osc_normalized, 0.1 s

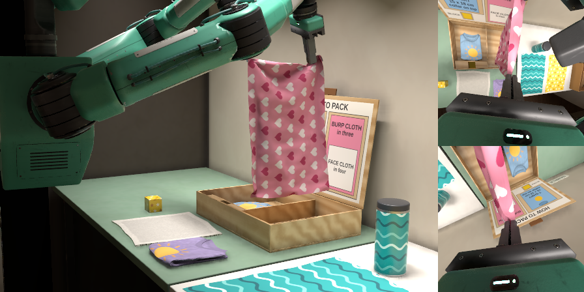R 763 -89 494, 32 20 -93, 4 97 23, 2. L 580 -75 508, 30 -23 -93, -6 -97 22, 2. Base. Camera -74 -1432 493, 38 91 -15, 92 -39 0

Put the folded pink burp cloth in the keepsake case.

[0.030, -0.058, -0.005, 0.014, 0.003, 0.024, 0.97, 0.032, -0.080, 0.000, -0.016, 0.005, 0.032, 0.96, 0.000, 0.000, 0.000]
